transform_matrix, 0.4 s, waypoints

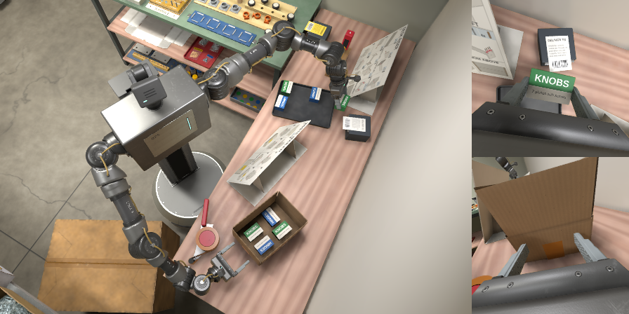R 623 -46 864, -5 97 -23, 100 5 0, 90. L 355 800 965, 42 12 -90, 42 -91 7, 78. Base. Camera 753 -124 2342, -32 22 -92, 60 80 -2
right matrix: -0.012 0.999 -0.049 0.623 0.231 0.051 0.972 -0.046 0.973 0.000 -0.231 0.864; gripper: 0.090
left matrix: 0.807 0.418 0.417 0.355 0.407 -0.906 0.121 0.800 0.428 0.072 -0.901 0.965; gripper: 0.078
base: 0.000 0.000 0.000

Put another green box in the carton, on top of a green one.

right matrix: -0.012 0.999 -0.049 0.623 0.229 0.050 0.972 -0.046 0.973 0.000 -0.229 0.864
left matrix: 0.799 0.326 0.506 0.454 0.343 -0.937 0.062 0.684 0.494 0.124 -0.860 1.031; gripper: 0.074
